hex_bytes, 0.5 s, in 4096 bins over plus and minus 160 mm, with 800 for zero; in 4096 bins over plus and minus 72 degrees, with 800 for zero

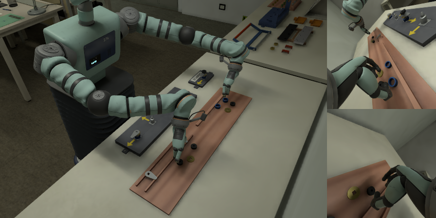R 27 748 611, 0 100 0, -31 0 -95, 22, tips 14 15 91, 14 63 92, 5 37 62. L 264 750 977, 0 100 0, 43 0 90, 21, tips 14 -16 91, 14 -63 92, 5 -37 63. Base. Camera 795, -3 65 76, 100 5 0

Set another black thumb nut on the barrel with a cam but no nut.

7F4801866800800800BEE80080F8008007F280180080080080180385A800800800B79800800800800800800800800800800800800
